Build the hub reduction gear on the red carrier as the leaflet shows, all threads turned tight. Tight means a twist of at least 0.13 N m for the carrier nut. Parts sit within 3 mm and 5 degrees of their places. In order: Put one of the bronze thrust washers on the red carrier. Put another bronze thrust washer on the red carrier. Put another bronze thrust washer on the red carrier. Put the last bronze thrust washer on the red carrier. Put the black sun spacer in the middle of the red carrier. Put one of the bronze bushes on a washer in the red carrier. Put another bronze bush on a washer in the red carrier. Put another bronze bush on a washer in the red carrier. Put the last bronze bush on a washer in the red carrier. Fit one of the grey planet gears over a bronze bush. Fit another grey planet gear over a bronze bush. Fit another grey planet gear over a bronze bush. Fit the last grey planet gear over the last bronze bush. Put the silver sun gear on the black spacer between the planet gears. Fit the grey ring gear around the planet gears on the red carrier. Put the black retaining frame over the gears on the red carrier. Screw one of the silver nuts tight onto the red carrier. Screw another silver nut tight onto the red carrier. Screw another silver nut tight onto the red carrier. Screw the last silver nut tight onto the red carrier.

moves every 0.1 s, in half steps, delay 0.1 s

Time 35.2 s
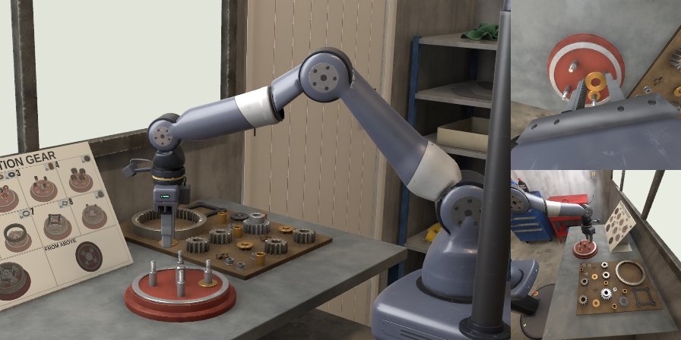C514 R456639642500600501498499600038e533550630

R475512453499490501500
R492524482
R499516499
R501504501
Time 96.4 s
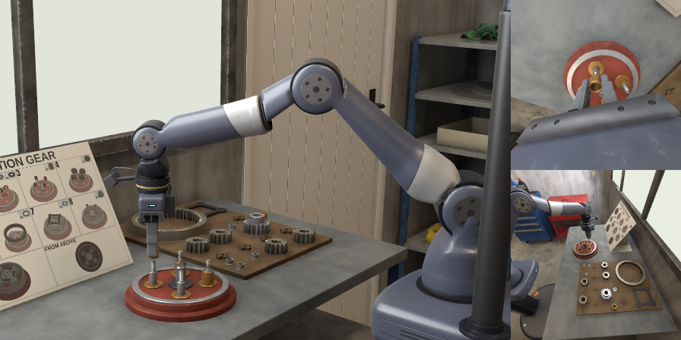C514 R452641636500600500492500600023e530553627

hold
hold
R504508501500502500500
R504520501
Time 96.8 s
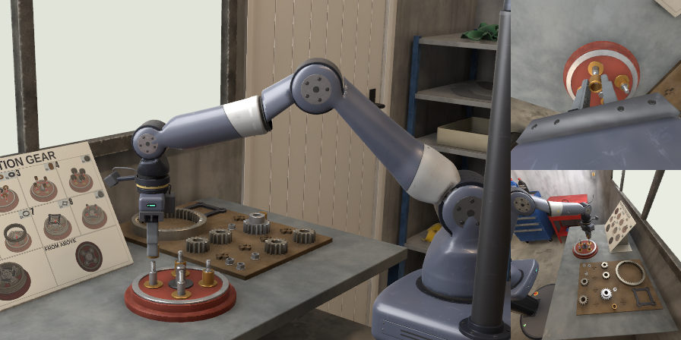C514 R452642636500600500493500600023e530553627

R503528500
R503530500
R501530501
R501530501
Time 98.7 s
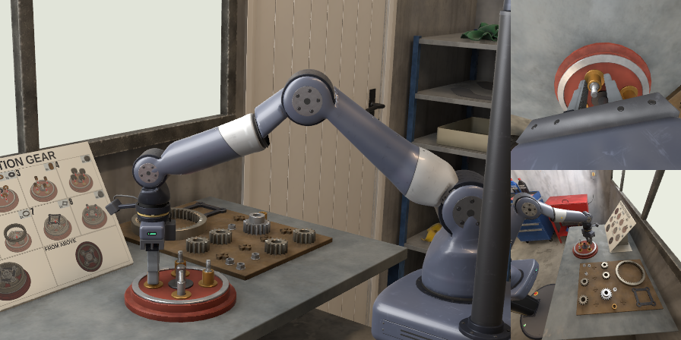C514 R452656636500600500493500600033e526558628

R503450500
R506422508
R513412522500500500505
R528438552500502500500
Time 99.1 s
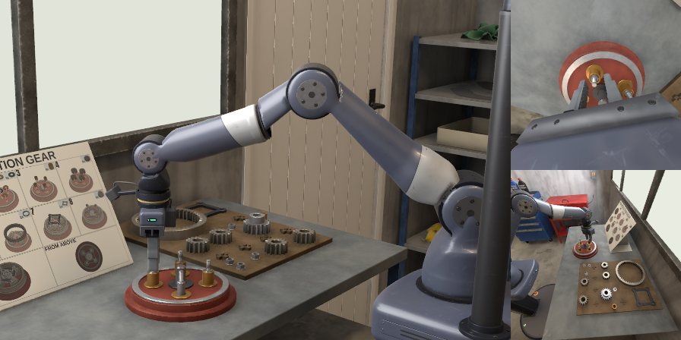C514 R452644638500600500493500600033e531552629

R543474581499504499500
R548498596499504499500
R549504598500504500500
R549506598
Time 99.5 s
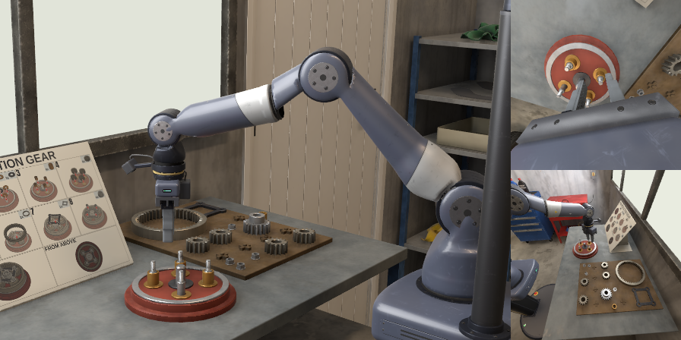C514 R461639655500600499496501600038e537547638

R549506598501504501500
R550508601501504499500
R550506601501504499500
R549506598500504500500
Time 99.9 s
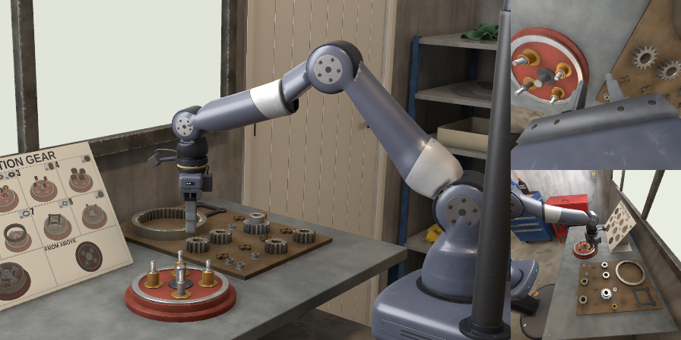C514 R471640677501600500498500600038e541546648

R549506598500504500500
R549506598500504500500
R549506598501504501500
R551506596501504501500
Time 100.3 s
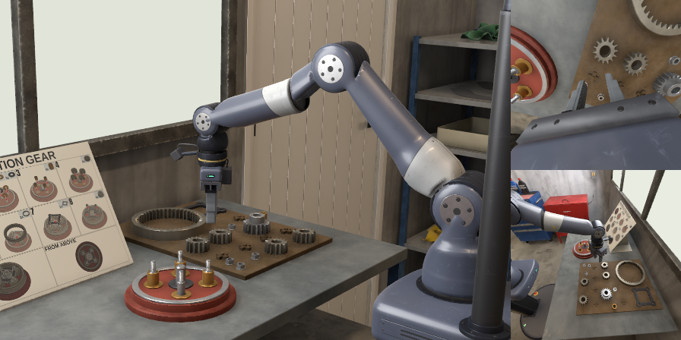C514 R482642699500600499502501600038e546548659

R551506596501504499500
R549508598501504499500
R549508598500504500500
R551506596500504500500
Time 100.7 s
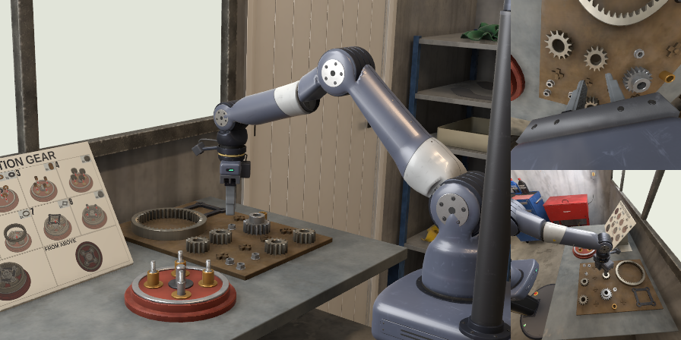C514 R492644720501600500505500600038e550553670

R548506596501504501500
R548506596501504501500
R549508595501504499500
R548510591501504499500
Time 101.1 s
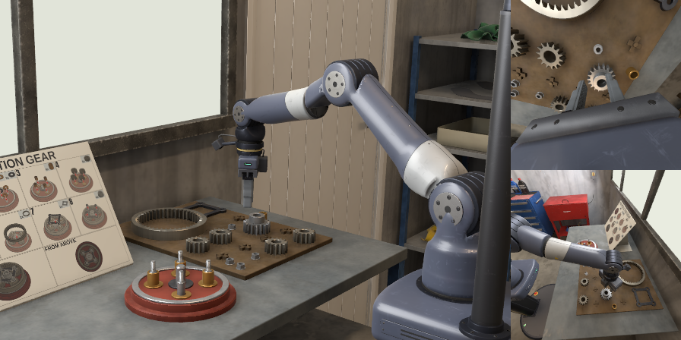C514 R503646742500600499508501600038e554562682

R540514581
R525524550501502501500
R509530516
R501518499
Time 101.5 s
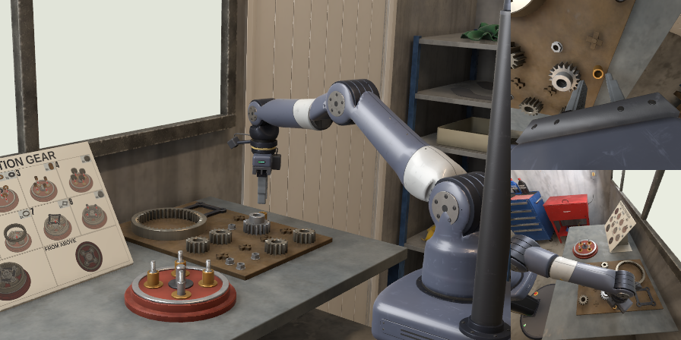C514 R510650756500600499510501600038e556572689

R501506499
hold
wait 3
R500498497
R498498496
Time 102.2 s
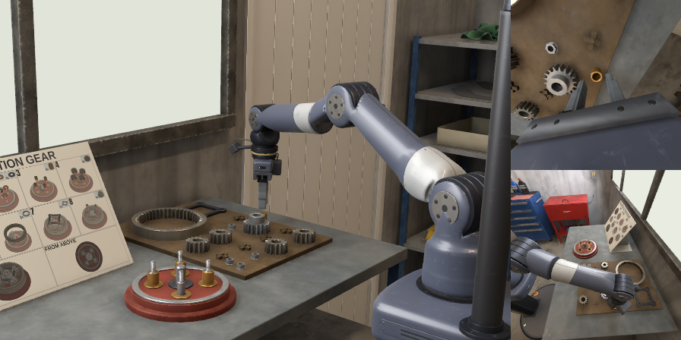C514 R510652756500600500510500600038e555572689

hold
hold
hold
R503512500
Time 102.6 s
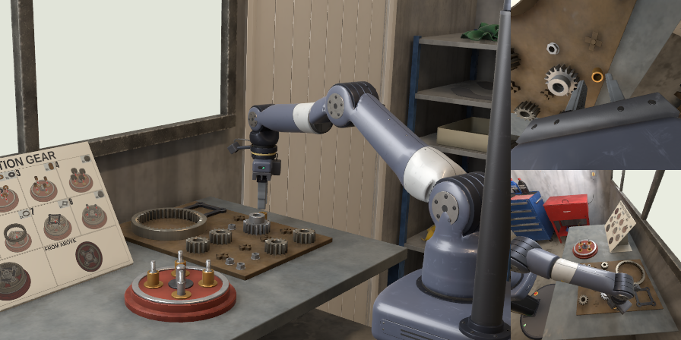C514 R509652756500600500510500600038e555572689

R501526501
R501534501
R503532500500502500500
R501526499
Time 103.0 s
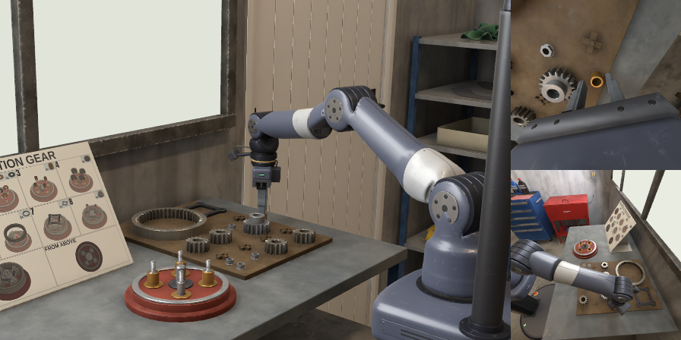C514 R509659756501600500510500599038e555575690

R501516499
hold
R501500499
hold
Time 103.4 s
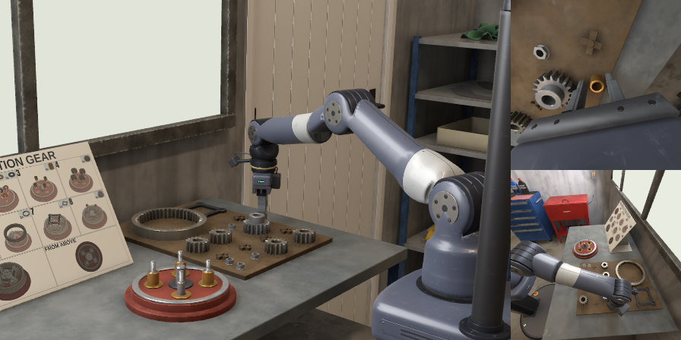C514 R509661756500600500510500599038e554576690

R501498499500500500463
hold
hold
hold
hold
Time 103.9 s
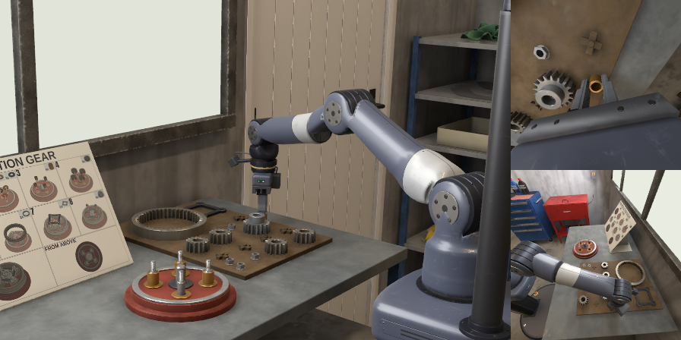C514 R509661756501600500510500599023e554576690

hold
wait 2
R501480499
R500456494
R493434475
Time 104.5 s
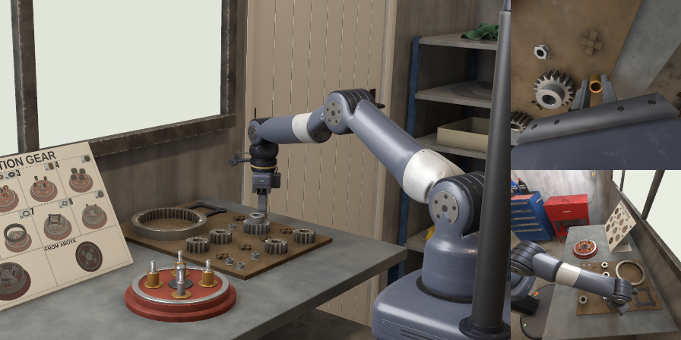C514 R509658756501600500510500599022e555574689

R485426451500498500500
R477440423
R472468405
R469484397500498500500
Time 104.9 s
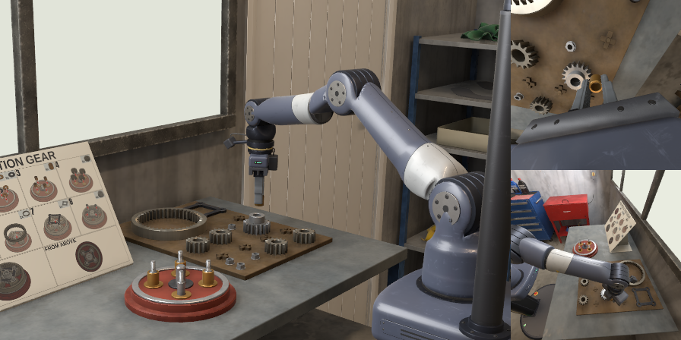C514 R505646744500600500510500600022e554558679

R467488396
R467490396
R467490396499498501500
R469490397
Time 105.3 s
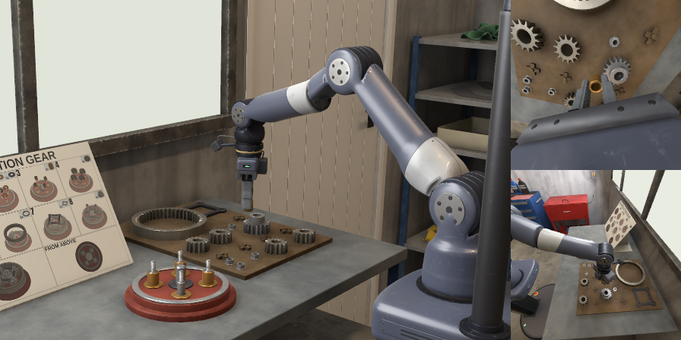C514 R498644721500600500508499600022e552547666

R469490394499498499500
R469490394499498499500
R469490397500498500500
R469490394
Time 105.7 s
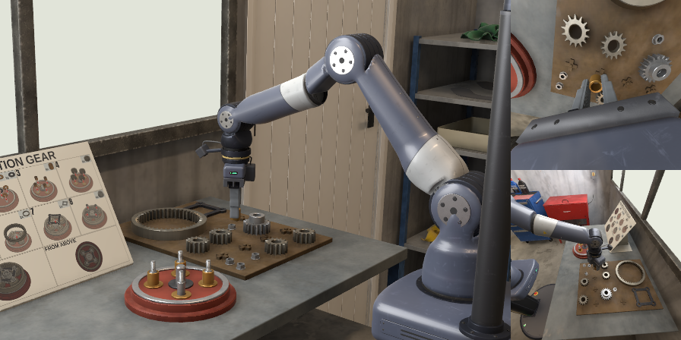C514 R491642698501600500507500600022e550541654

R469490397499498501500
R467490396
R470490395500498500500
R470490393
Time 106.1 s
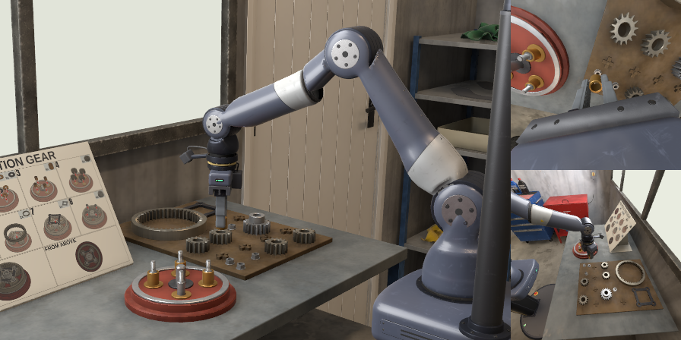C514 R483640675500600500506500600022e548538643

R469490397499498501500
R469490397
R470490395499498499500
R470490395499498499500
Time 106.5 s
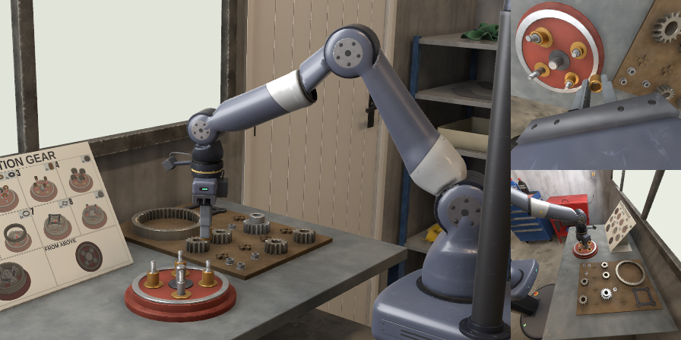C514 R476638651500600501504499600022e546537632

R469492397499498501500
R470494401499498501500
R474498409500498500500
R484514440
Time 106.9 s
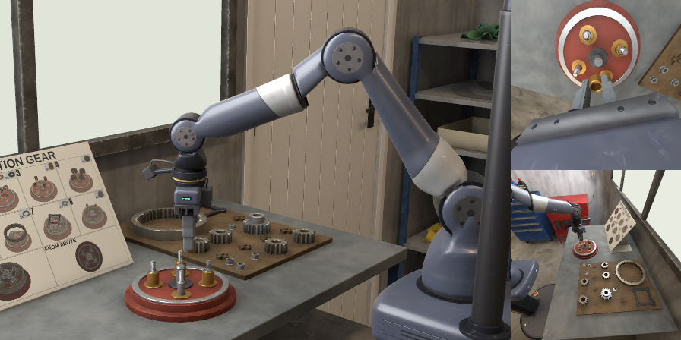C514 R469637629501600501503499600022e542539623

R494526476
R501520499
hold
hold
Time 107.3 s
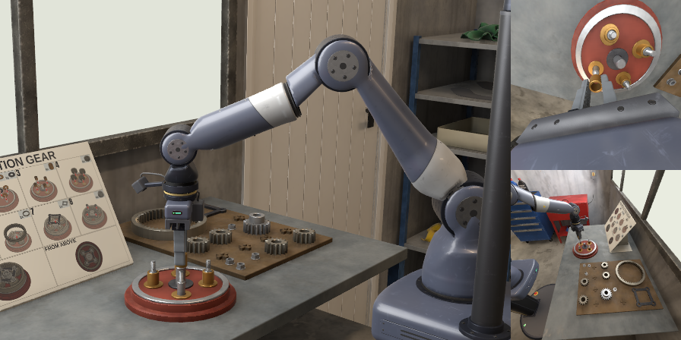C514 R467641624501600501502499600022e540541621

R503496500
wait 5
R503498503
hold
hold
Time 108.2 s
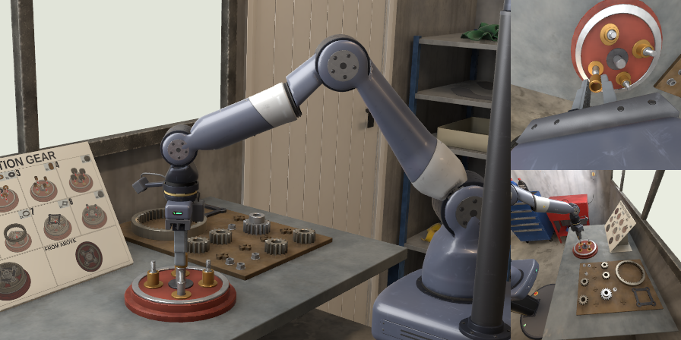C514 R467641624501600501502499600022e540541621

hold
R503510500499500501500
R503522500
R501530501
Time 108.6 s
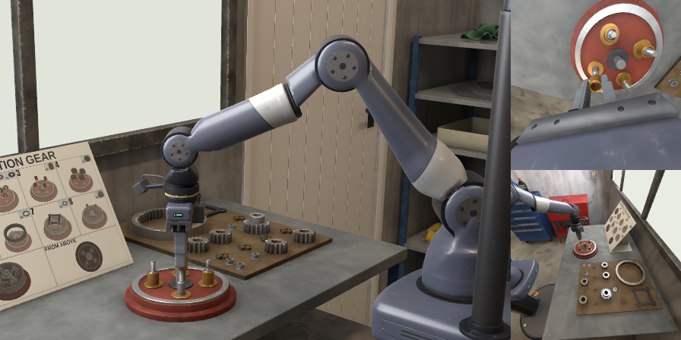C514 R467644624500600500502500600022e539542621

R501530501
R504532501
R504530501
R503528500
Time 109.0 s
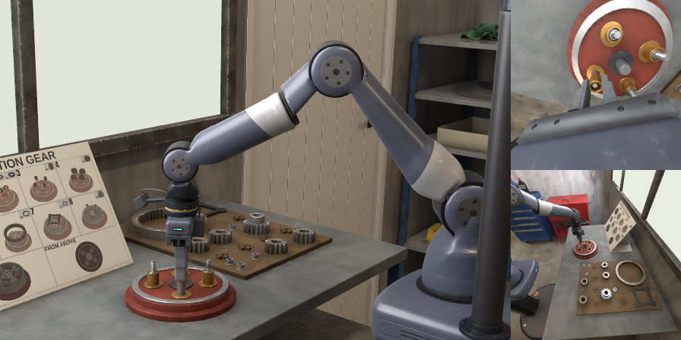C514 R467650623500600500502500600022e537544622

R503530503
R503520503
R503512503
hold
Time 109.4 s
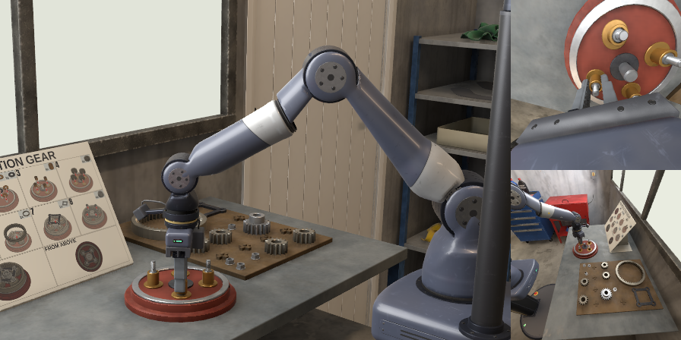C514 R467655623500600500502500600022e535547622

hold
hold
R504500504500500500510
hold
hold
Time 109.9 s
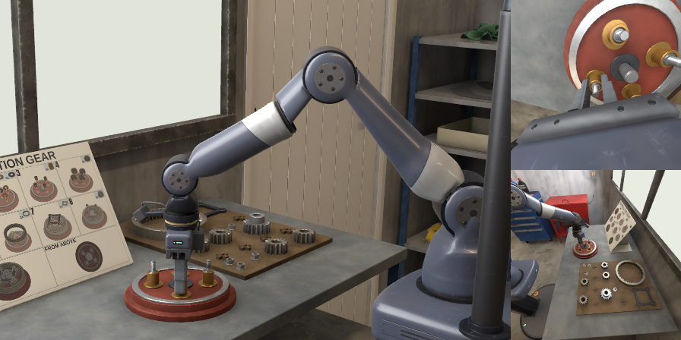C514 R467656624500600500502500600031e535547622

R501496499
hold
R503498500
hold
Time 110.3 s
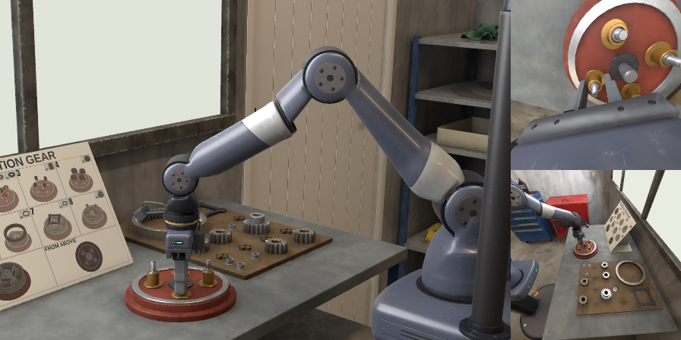C514 R467656624500600500502500600032e535547622

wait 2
R501478501
R502454504
R502430513500502500500
R503418527500504500536
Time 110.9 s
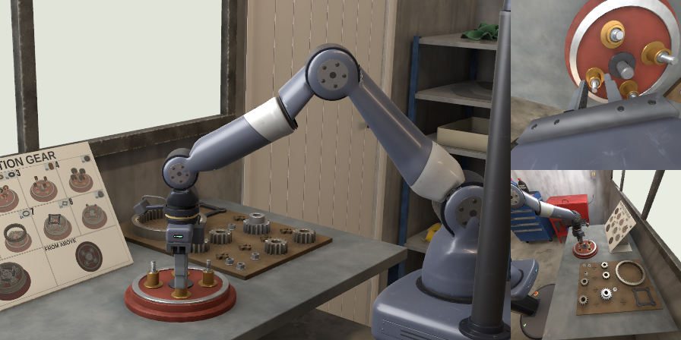C514 R467649624500600500502500600032e538543622

R506430554500508500500
R507452579500512500500
R505482593500514500500
R505504599500516500500
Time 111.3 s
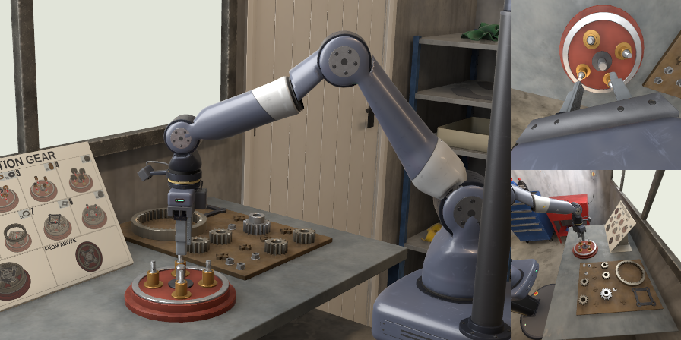C514 R468636638500600500510500600061e542540629

R507514600500518500500
R508516602500516500500
R508518602503516500500
R507518600503516500500
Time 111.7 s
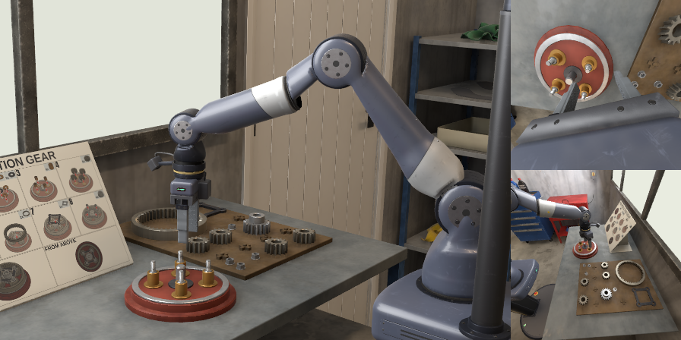C514 R469640660500600499522501598068e541544640

R507516600501516501500
R508516602500516500500
R507516600500516500500
R505518596501516501500
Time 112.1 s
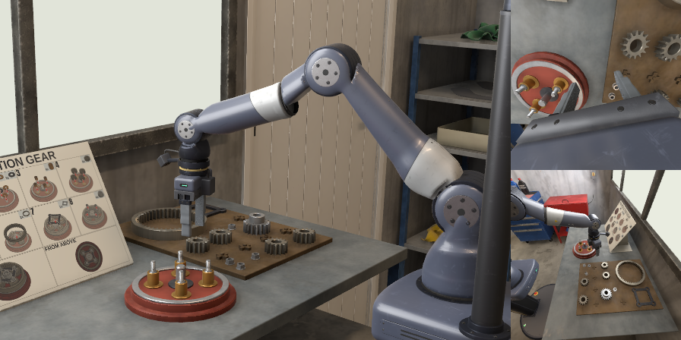C514 R470644682500600500534500594068e539551651

R507522592501516501500
R507524579500514500500
R505528548
R502528515
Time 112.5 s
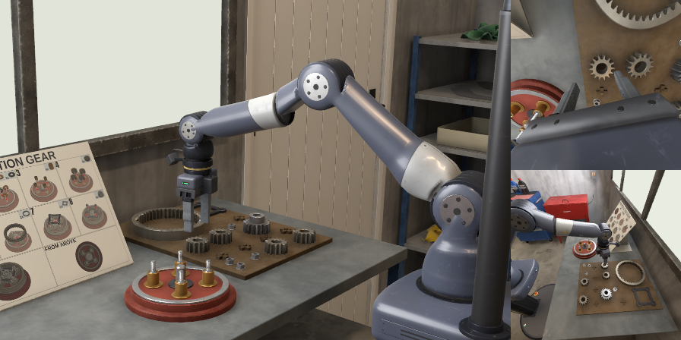C514 R471649700500600500544500590068e537559660

R501516501
hold
hold
hold
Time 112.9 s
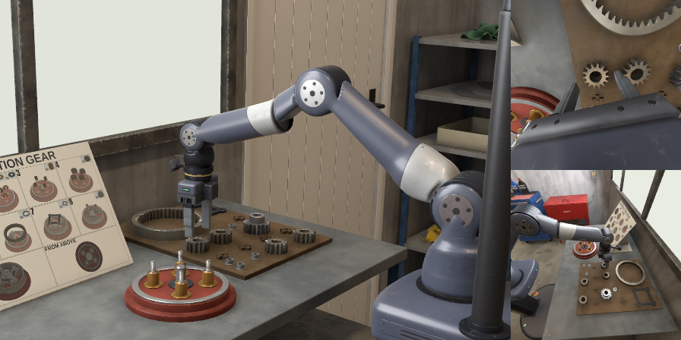C514 R471652701500600500544500590068e536560660

hold
hold
R503498497
hold
R501498499
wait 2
R501512501500502500500
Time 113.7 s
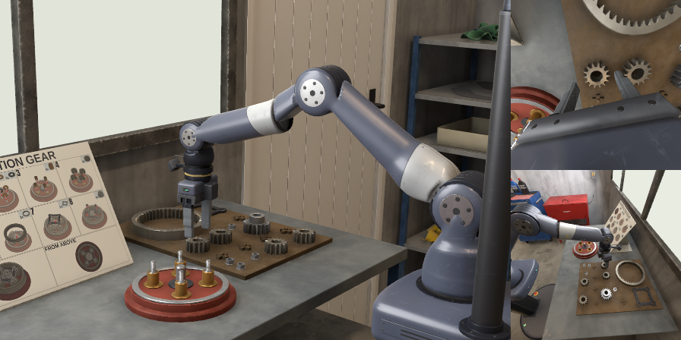C514 R471652701500600500544500590068e536560660

R501526501
R501534501
R501532501
R503524500
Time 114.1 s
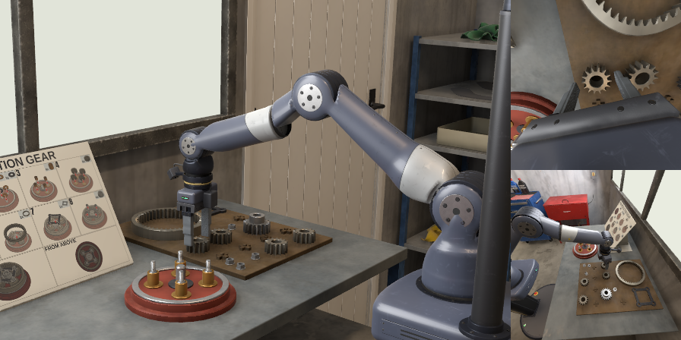C514 R470659701500600500545500589068e535563661

R503516500
hold
hold
R503498500500500500460
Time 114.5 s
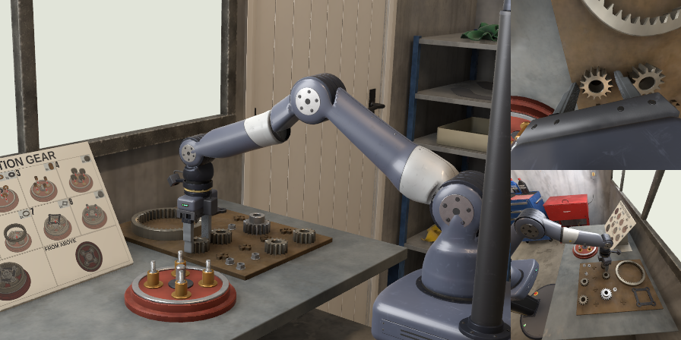C514 R470661701500600500545500589068e534564662

R503498500500500500460
R503498500500500500460
R501498499500500500460
R501498499500500500490
